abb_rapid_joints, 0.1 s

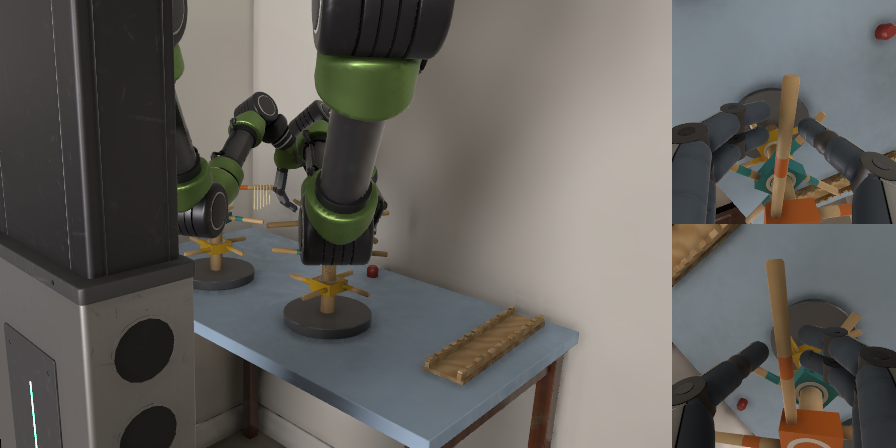R joints -50 33 82 -47 -94 -119, 540 169 244, 16 -7 -99, -90 40 -17, 24, tips 0 -21 145, 12 20 147, -12 20 146. L joints 29 22 99 38 -87 137, 608 417 244, 15 -8 -99, 90 -40 17, 22, tips 0 20 145, 12 -19 146, -12 -19 146. Torso joints 678. Base. Camera -398 -612 582, 72 65 -26, 68 -73 4
T_ROB_R: MoveAbsJ [-50.2,32.6,82.3,-47.4,-94.4,-118.8], vmax, fine, tool0;
T_ROB_R: g_MoveTo 23.8;
T_ROB_R: Set_thumb [0.0,-21.2,144.9];
T_ROB_R: Set_index [11.5,19.6,146.6];
T_ROB_R: Set_middle [-11.5,19.8,146.5];
T_ROB_L: MoveAbsJ [29.2,22.3,99.1,38.0,-86.9,136.9], vmax, fine, tool0;
T_ROB_L: g_MoveTo 22.1;
T_ROB_L: Set_thumb [0.0,20.1,145.1];
T_ROB_L: Set_index [11.5,-19.1,146.0];
T_ROB_L: Set_middle [-11.5,-19.1,146.1];
Set_torso [677.8];
Set_base [0.0,0.0,0.0];

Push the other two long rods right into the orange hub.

T_ROB_R: MoveAbsJ [-49.3,28.2,89.5,-47.2,-95.8,-121.5], vmax, fine, tool0;
T_ROB_R: g_MoveTo 24.0;
T_ROB_R: Set_thumb [0.0,-21.7,144.9];
T_ROB_R: Set_index [11.5,19.8,146.6];
T_ROB_R: Set_middle [-11.5,20.0,146.4];
T_ROB_L: MoveAbsJ [30.5,24.3,95.7,38.6,-86.3,135.4], vmax, fine, tool0;
T_ROB_L: g_MoveTo 23.2;
T_ROB_L: Set_thumb [0.0,21.3,145.7];
T_ROB_L: Set_index [11.5,-19.6,146.9];
T_ROB_L: Set_middle [-11.5,-19.4,147.0];
